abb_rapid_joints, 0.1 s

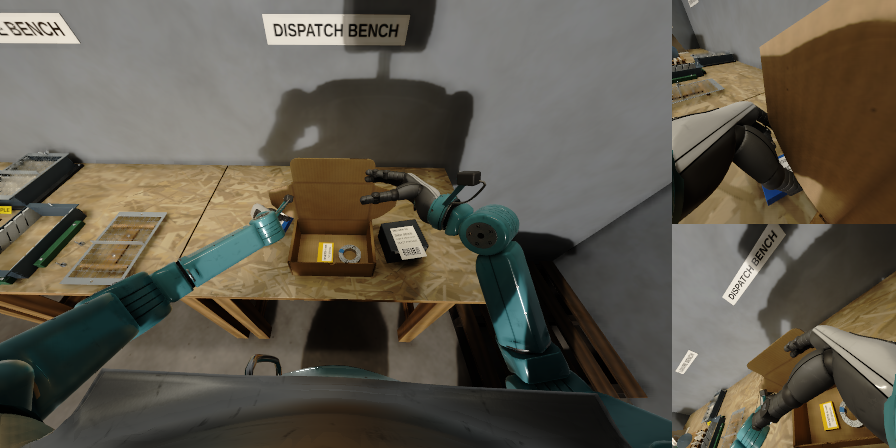R joints 12 17 -14 125 47 -55 81, 451 -50 331, 13 99 -10, 95 -16 -27, 96, tips 15 -12 123, 21 106 124, 4 106 125. L joints 37 25 -58 78 -9 -67 137, 591 226 70, 59 -25 -77, -39 -92 0, 49, tips 16 -3 124, 15 -91 126, 6 -43 74. Torso joints 492. Base. Head 2 51. Camera 98 3 643, 63 3 -78, 4 -100 0
T_ROB_R: MoveAbsJ [11.5,17.1,-13.8,125.1,46.5,-55.4,81.3], vmax, fine, tool0;
T_ROB_R: g_MoveTo 96.0;
T_ROB_R: Set_thumb [15.0,-12.0,123.1];
T_ROB_R: Set_index [21.2,105.6,124.3];
T_ROB_R: Set_middle [4.0,106.3,125.3];
T_ROB_L: MoveAbsJ [37.0,25.4,-57.5,77.5,-9.2,-67.5,137.0], vmax, fine, tool0;
T_ROB_L: g_MoveTo 49.4;
T_ROB_L: Set_thumb [15.6,-2.6,124.0];
T_ROB_L: Set_index [15.3,-90.5,125.7];
T_ROB_L: Set_middle [6.2,-43.4,74.1];
Set_torso [491.7];
Set_base [0.0,0.0,0.0];
Set_head [2.4,51.3];

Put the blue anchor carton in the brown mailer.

T_ROB_L: MoveAbsJ [36.6,24.6,-57.7,75.6,-10.1,-66.2,137.8], vmax, fine, tool0;
T_ROB_L: g_MoveTo 48.8;
T_ROB_L: Set_thumb [15.5,-2.6,123.9];
T_ROB_L: Set_index [15.5,-90.6,124.9];
T_ROB_L: Set_middle [6.2,-43.4,74.2];
